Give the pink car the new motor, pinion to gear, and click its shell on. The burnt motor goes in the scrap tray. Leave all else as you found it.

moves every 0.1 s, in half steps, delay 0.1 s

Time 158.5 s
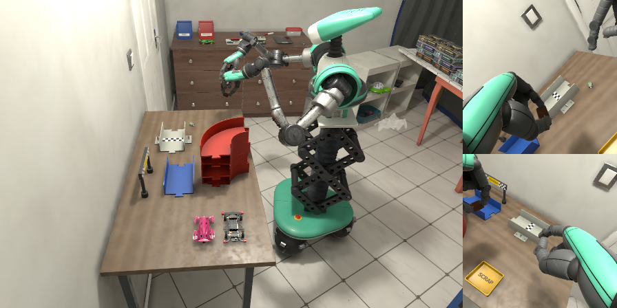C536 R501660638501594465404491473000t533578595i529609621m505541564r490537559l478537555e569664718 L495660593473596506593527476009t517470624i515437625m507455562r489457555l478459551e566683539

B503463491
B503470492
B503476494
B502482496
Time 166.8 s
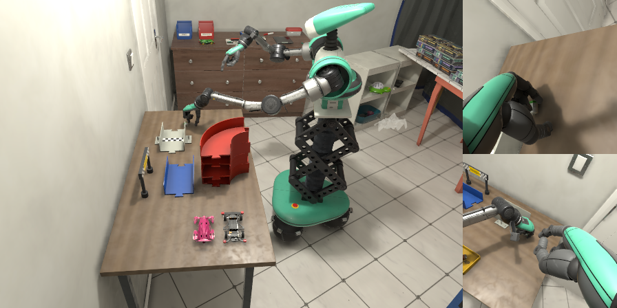C536 R503660665500594465403491477000t533578595i529609621m505541564r490537559l478537555e573664742 L449726631493599492580500440021t515479624i515428626m507457574r490460566l479461560e550677595

hold
hold
L500482500
L500458500
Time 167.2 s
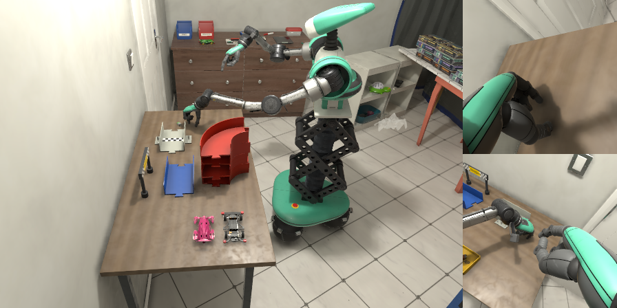C536 R503660665500594465403491477000t533578595i529609621m505541564r490537559l478537555e573664742 L449727631494599492580500440021t515479624i515428626m507457574r490460566l479461560e550678595

L500436500
L503428500
L501432501
L500446500
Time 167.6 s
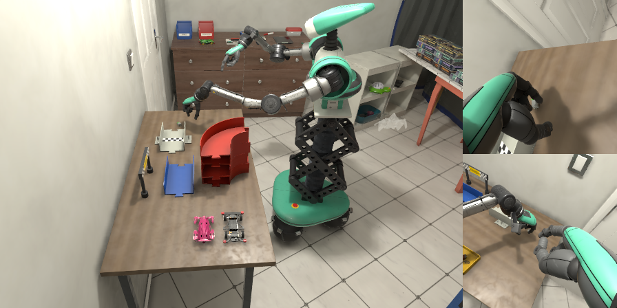C536 R503660665500594465403491477000t533578595i529609621m505541564r490537559l478537555e573664742 L449714631493599492580501440021t515479624i515428626m507457574r490460566l479461560e549676593

L500468500
hold
hold
hold
B504500500
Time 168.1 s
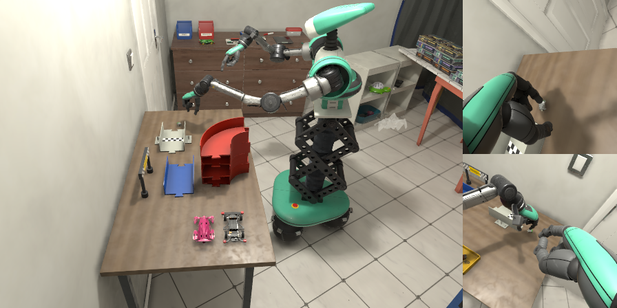C536 R503660665500594465403491477000t533578595i529609621m505541564r490537559l478537555e573664742 L449708631493599492580500440021t515479624i515428626m507457574r490460566l479461560e548673593

B512500500
B519501499
B525501499
B530501499
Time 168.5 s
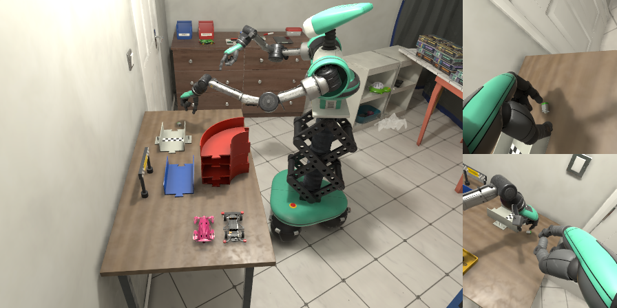C536 R497660666499594465403491477000t533578595i529609621m505541564r490537559l478537555e566664743 L443708632493599492580501440021t515479624i515428626m507457574r490460566l479461560e541673594

B531501499
B530501499
B528501500
B523501500
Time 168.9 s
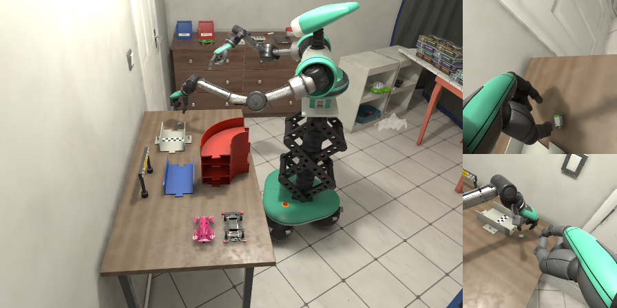C536 R485660668500594465403491477000t533578595i529609621m505541564r490537559l478537555e556664745 L431709634494599492580500440021t515479624i515428626m507457574r490460566l479461560e531673595

B516501499
B508501499
hold
hold
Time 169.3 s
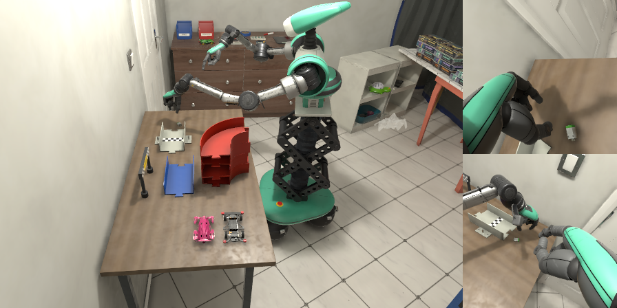C536 R477661669500594465403491478000t533578595i529609621m505541564r490537559l478537555e549664746 L423709635494599492580500440021t515479624i515428626m507457574r490460566l479461560e523673596

hold
hold
hold
hold
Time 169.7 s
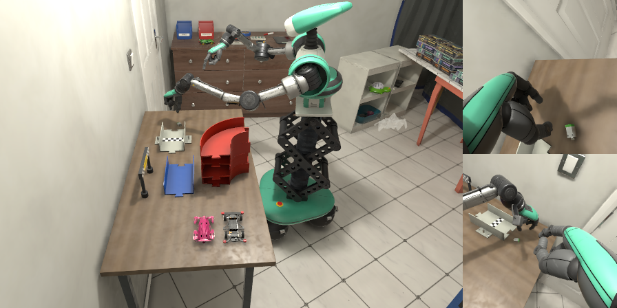C536 R478660669499594465403491478000t533578595i529609621m505541564r490537559l478537555e549664746 L424708635493599492580500440021t515479624i515428626m507457574r490460566l479461560e523673596

hold
L513516493500512500500
L523536487500524500500
L527546482500530500500
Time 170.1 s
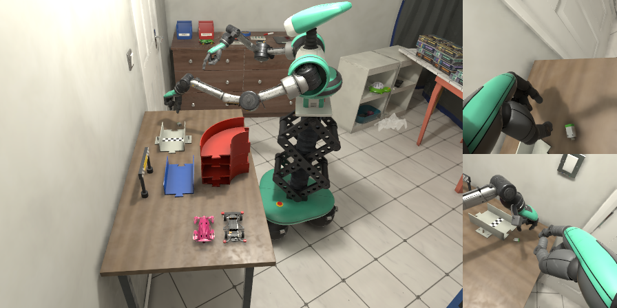C536 R478660669499594465403491478000t533578595i529609621m505541564r490537559l478537555e549664746 L426711634493599492576500435021t515479624i515428626m507457574r490460566l479461560e525676594

L529546484500530500500
L524546488500524500500
L519544491500518500500
L509536495
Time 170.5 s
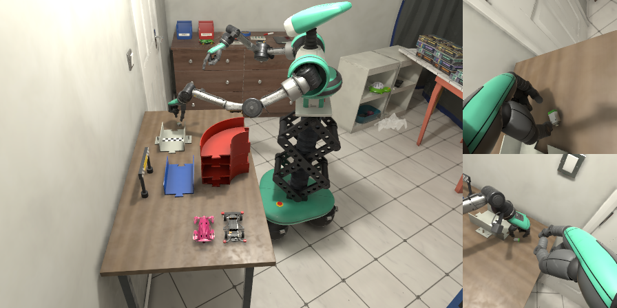C536 R478660669500594465403491478000t533578595i529609621m505541564r490537559l478537555e549664746 L431721631491599494562501421021t515479624i515428626m507457574r490460566l479461560e528681590

L503528497
L500520500
L500516500
L500508500
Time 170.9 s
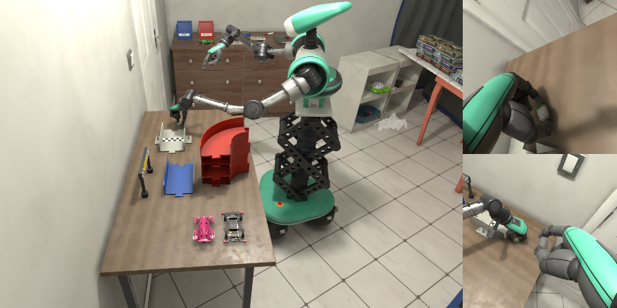C536 R478660669500594465403491478000t533578595i529609621m505541564r490537559l478537555e549664746 L432727630491599494560501420021t515479624i515428626m507457574r490460566l479461560e529682591

hold
hold
hold
L500496500499502499500
L501490499t501497501i500504500
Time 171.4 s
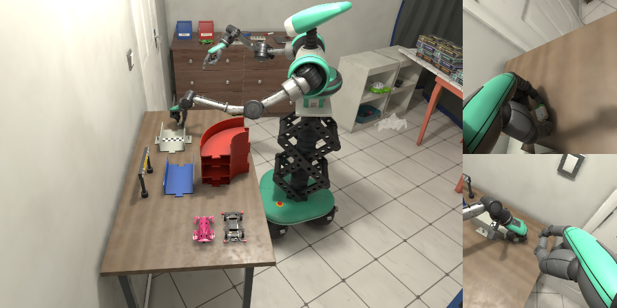C536 R478660669500594465403491478000t533578595i529609621m505541564r490537559l478537555e549664746 L432727631491599494560501420021t515479624i515428626m507457574r490460566l479461560e529682591

L500488500t500495501i500506500
Lt500495500i500506500
Lt500494500i500506500
Lt500494500i500506500
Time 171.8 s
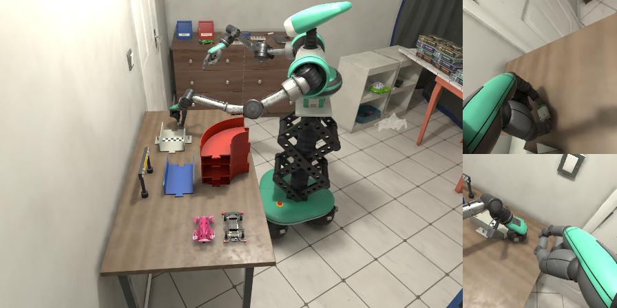C536 R478660669500594465403491478000t533578595i529609621m505541564r490537559l478537555e549664746 L432726630491599494559500419015t515475625i515433626m507457574r490460566l479461560e528682591

Lt500495500i500506500
Lt500497499i500504499
Lt501491497i502510497m500500498r500500498l500500498
Lt502484495i503516494m500500497r500500497l501500497
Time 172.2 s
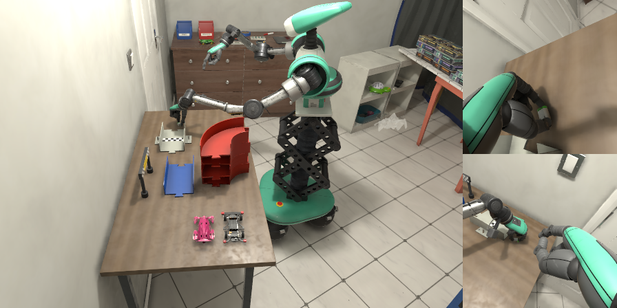C536 R478660669500594465403491478000t533578595i529609621m505541564r490537559l478537555e549664746 L432726631491599494559500419010t515472625i515436626m507457574r490460566l479461560e528682591

Lt502482494i503517494m500500497
Lt501481494i502518494m500500497r500500497l501499497
L500492500m500500497r500500497
L501480499m500500497l500500498
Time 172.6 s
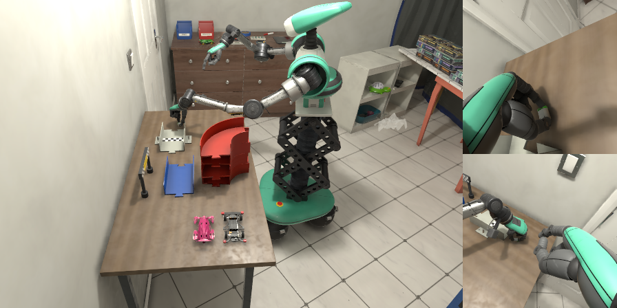C536 R478660669500594465403491478000t533578595i529609621m505541564r490537559l478537555e549664746 L432726630491599494559500420008t515471624i515438625m507457571r490460563l479460556e528682591

L501460499t502482495i503518494m500500497r500500497l500500498
L500446500
L501438501m500500497r500499497l500499498
L501442501
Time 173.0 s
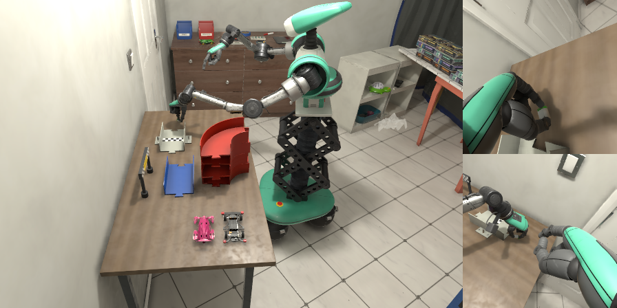C536 R478660669500594465403491478000t533578595i529609621m505541564r490537559l478537555e549664746 L432718630491599494559500420008t515471624i515438626m507456567r490460560l479460554e528680590

L500464500m500500497r500499498l500499498
L500488500
Lm500499498r500499498
hold
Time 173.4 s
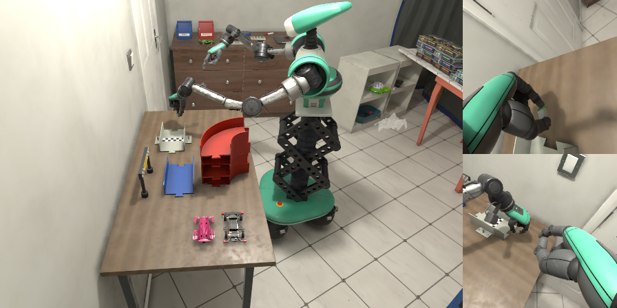C536 R478660669500594465403491478000t533578595i529609621m505541564r490537559l478537555e549664746 L432710630491599494559500420008t515471624i515438626m507456564r490459557l478459552e526678589

L503494500t503478493i504521492r499499499
L501472501501498501500t504467486i506531485
L500448500501492501500t505464484i507534483
L499424499501490501500i506535482r500499500
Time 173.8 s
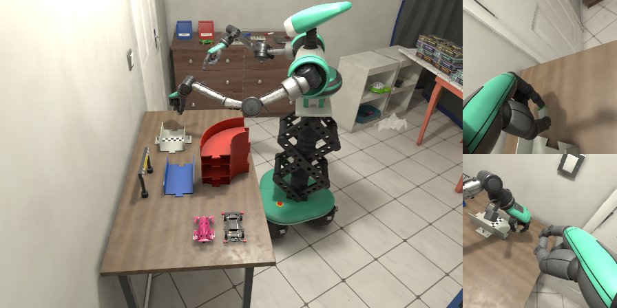C536 R478660669500594465403491478000t533578595i529609621m505541564r490537559l478537555e549664746 L432706631491599494560501420008t515470624i516438626m507455563r490458556l478459551e526677589

L500410500503488503500
L499404501503486503500
L499404501503486503500
L499402501503488503500
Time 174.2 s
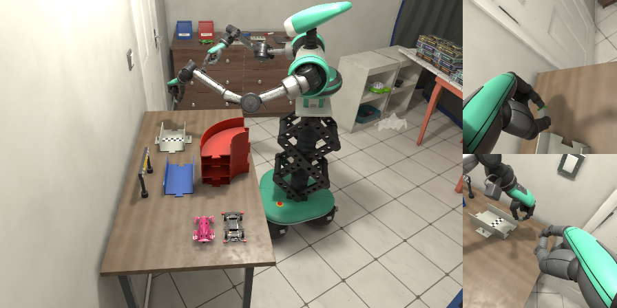C536 R478660669500594465403491478000t533578595i529609621m505541564r490537559l478537555e549664746 L431687630490599495568503427008t515470624i516438626m507455563r490457556l478459551e524672589

L500402500501486501500
L500404500501486501500
L497404500503486503500
L497404500503486503500
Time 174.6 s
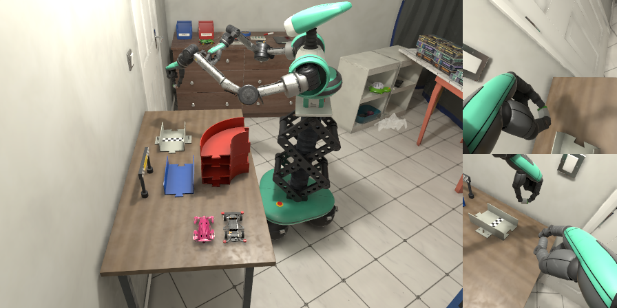C536 R478660669500594465403491478000t533578595i529609621m505541564r490537559l478537555e549664746 L430663631488599496576506435008t515470624i516438626m507455563r490457556l478459551e520660591

L500404500503488503500
L500414500501490501500
L500430500501490501500
L500460500
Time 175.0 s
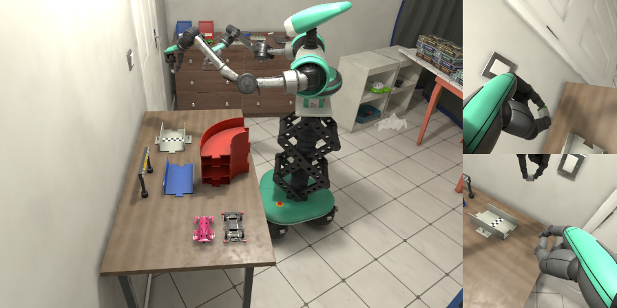C536 R478660669500594465403491478000t533578595i529609621m505541564r490537559l478537555e549664746 L430645631487599496581508442008t515470624i516438626m507455563r490457556l478459551e518648594

L500486500
hold
hold
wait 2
B500502500
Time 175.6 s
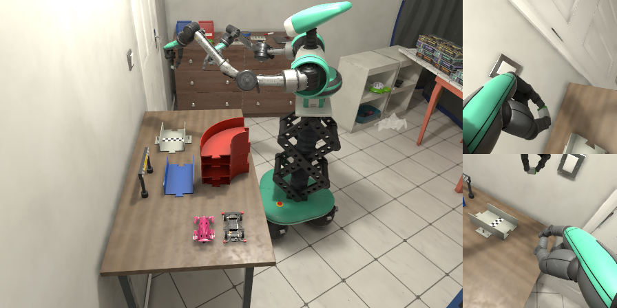C536 R478660669500594465403491478000t533578595i529609621m505541564r490537559l478537555e549664746 L430643631487599496581508442008t515470624i516438626m507455563r490457556l478459551e518647594

B499506501
B497510502
B495514503
B494519504
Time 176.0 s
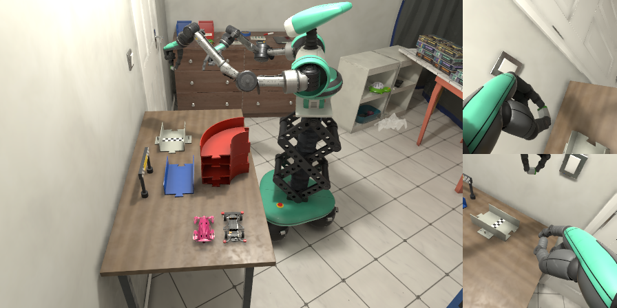C536 R478660665500594465403491477000t533578595i529609621m505541564r490537559l478537555e549664743 L430644627487599496581508443008t515470624i516438626m507455563r490457556l478459551e518647592

B494523505
B493526506
B491530507
B490533507
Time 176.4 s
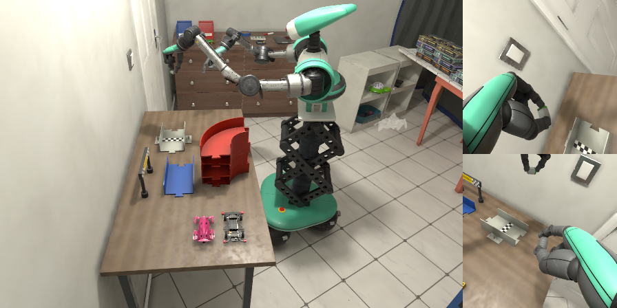C536 R479660652500594465403491476000t533578595i529609621m505541564r490537559l478537555e548664732 L432643613487599496582508444008t515470624i516438626m507455563r490457556l478459551e520647580

B489537508
B488540509
B487543510
B486545510
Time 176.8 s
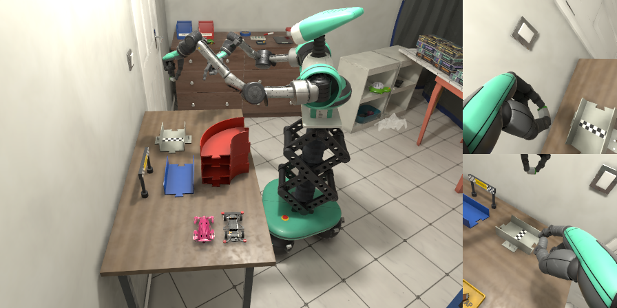C536 R481660632501594465404491473000t533578595i529609621m505541564r490537559l478537555e549664714 L435643591487599496584508446008t515470624i516438626m507455563r490457556l478459551e524647562

B486548510
B485550511
B485552512
B484554512
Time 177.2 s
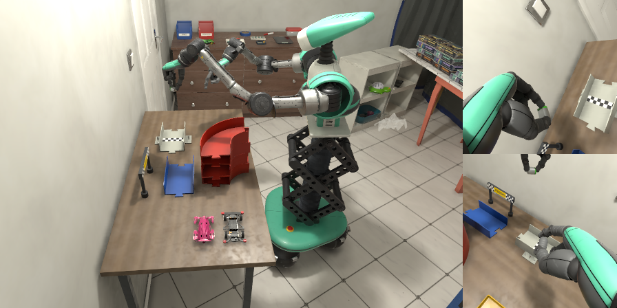C536 R485660605502594465405491470000t533578595i529609621m505541564r490537559l478537555e549664691 L440644564487599495586508449008t515470624i516438626m507455563r490457556l478459551e530647538

B484555512
B483555512
B483556512
B483557512
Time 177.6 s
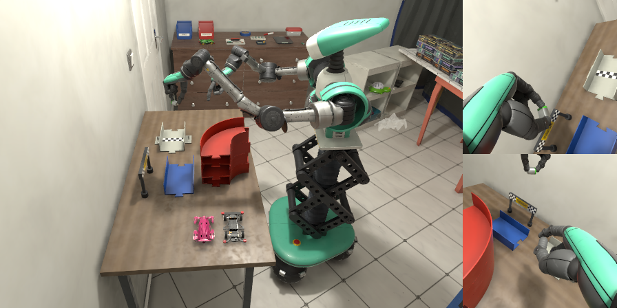C536 R490660576504594465406491466000t533578595i529609621m505541564r490537559l478537555e551664664 L447644532488599495587508452008t515470624i516438626m507455563r490457556l478459551e537647510

B483556512
B483556513
B484555513
B484554512
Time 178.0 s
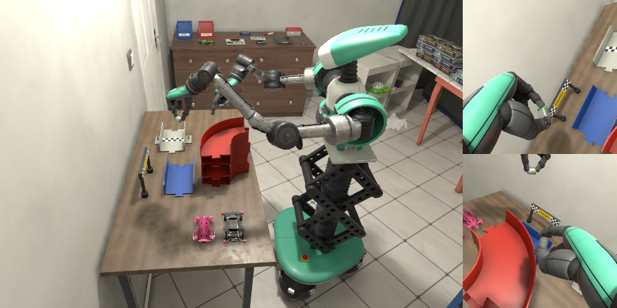C536 R496660545505594465408491463000t533578595i529609621m505541564r490537559l478537555e554664636 L455643500488599494589508455008t515470624i516438626m507455563r490457556l478459551e546647482

B484553511
B485552511
B485549511
B486547510
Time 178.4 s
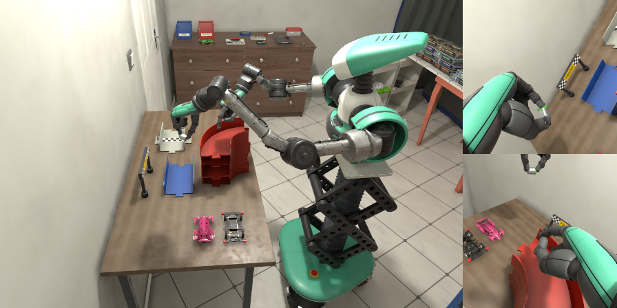C536 R504660514506594466409491459000t533578595i529609621m505541564r490537559l478537555e559664604 L464643468488599494591509459008t515470624i516438626m507455563r490457556l478459551e557647449

B487545510
B488542509
B488538508
B489535508
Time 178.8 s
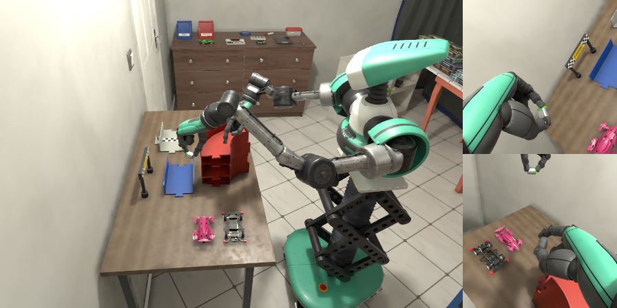C536 R509660495507594466410491457000t533578595i529609621m505541564r490537559l478537555e561664588 L471643447488599494592509461008t515470624i516438626m507455563r490457556l478459551e563647433

B490532508
B492529506
B493525505
B494521505
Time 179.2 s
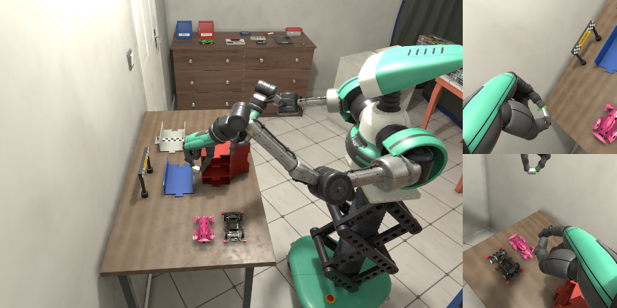C536 R515660479508594466411491455000t533578595i529609621m505541564r490537559l478537555e565664572 L477643430488599493593509463008t515470624i516438626m507455563r490457556l478459551e570647418

B495517504
B496513503
B497509502
hold
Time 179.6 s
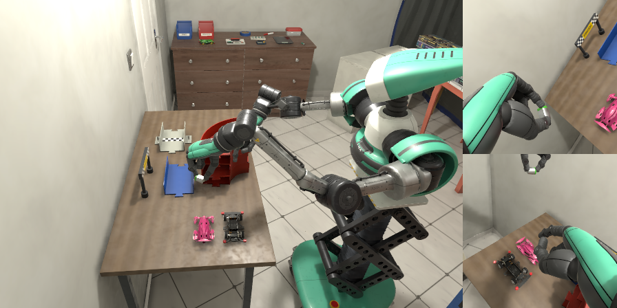C536 R517660470508594466412491454000t533578595i529609621m505541564r490537559l478537555e567664563 L480643422488599493593509464008t515470624i516438626m507455563r490457556l478459551e574647409

hold
hold
hold
hold
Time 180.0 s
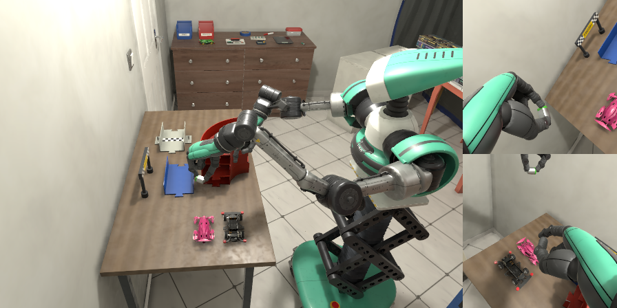C536 R517660470508594466412491454000t533578595i529609621m505541564r490537559l478537555e567664562 L480643422488599493593508464008t515470624i516438626m507455563r490457556l478459551e574647408

hold
hold
hold
R499504503 L502504503
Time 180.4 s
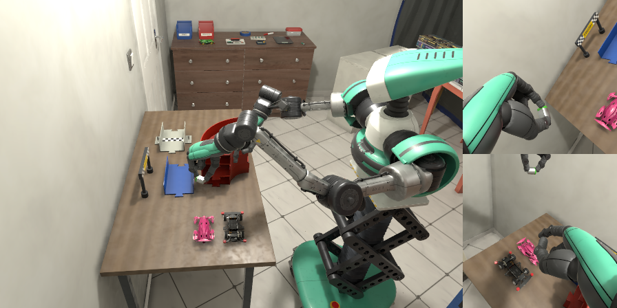C536 R517660470508594466412491454000t533578595i529609621m505541564r490537559l478537555e567664562 L480643421488599493593508464008t515470624i516438626m507455563r490457556l478459551e574647408

R498528501 L509524509500496500500
R497558502500498500500 L517548514499490498500
R493584504 L524570519499486498500
R490598508500498500500 L530582525499482498500
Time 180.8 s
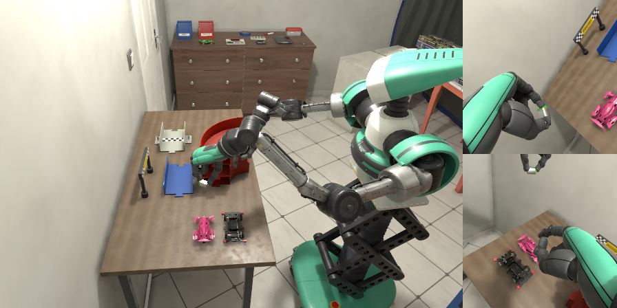C536 R517669471509594466412491453000t533578595i529609621m505541564r490537559l478537555e568667564 L483651423489599492595508469008t515470624i516438626m507455563r490457556l478459551e575653407

R492604507 L532588528498482497500
R492604507500498500500 L532588528498482497500
R492604507500496500500 L531590526498482497500
R492600507 L531590526498482497500
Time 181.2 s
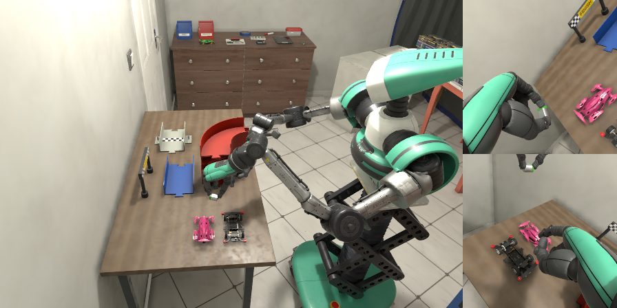C536 R514694472510594466413492451000t533578595i529609621m505541564r490537559l478537555e575680567 L491672430492599489599506484008t515470624i516438626m507455563r490457556l478459551e582673404

R494586506e521526509 L531588526499482498500
R496570505500498500500e516518507 L532588525499482498500
R497538504 L532588525498482497500
R500512500 L531590526498484497500
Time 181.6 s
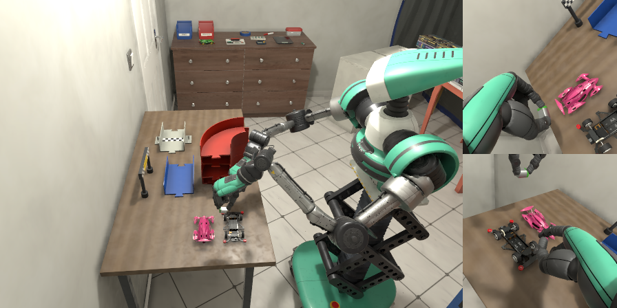C536 R513709473511594467414492450000t533578595i529609621m505541564r490537559l478537555e578684568 L497690434495599487600505496008t515470624i516438626m507455563r490457556l478459551e588683404

L531588526499484498500
L530586525499486498500
L522576520498488497500
L515564515498490497500
